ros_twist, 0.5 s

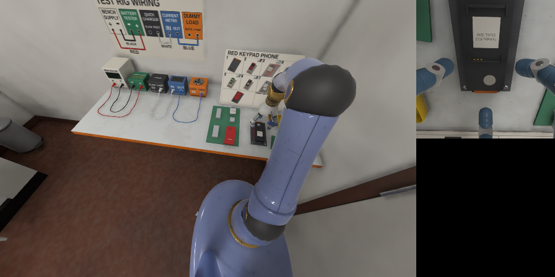R 515 -103 57, 7 -1 -100, 58 81 4, 75, tips 0 -47 147, 39 22 147, -39 22 147. Base. Camera 12 154 618, 57 3 -82, 5 -100 0

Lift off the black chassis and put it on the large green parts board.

twist: {linear: {x: -0.007, y: -0.001, z: -0.024}, angular: {x: 0.00, y: 0.04, z: -0.05}}
gripper: {position: 0.074}
thumb: {thumb_x: 0.000, thumb_y: 0.010, thumb_z: 0.000}
index: {index_x: 0.007, index_y: 0.004, index_z: 0.000}
middle: {middle_x: -0.007, middle_y: 0.004, middle_z: 0.000}
cmd_vel: {linear: {x: 0.000, y: 0.000}, angular: {z: 0.000}}
